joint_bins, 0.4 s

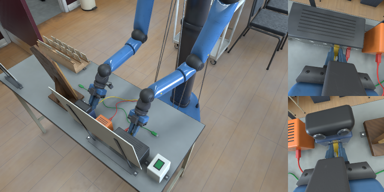R joints 0 11 78 0 -49 0, 640 -215 54, 64 0 -77, 0 -100 0, 18. L joints -17 16 72 -12 -54 21, 642 84 53, 59 0 -81, 0 -100 0, 16. Torso joints 737. Base. Camera 1048 477 1035, -51 -39 -77, -60 80 -1

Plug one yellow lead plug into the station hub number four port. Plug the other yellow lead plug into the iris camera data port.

128 127 130 128 127 128 78 128 127 130 127 128 128 84 128 128 128 128
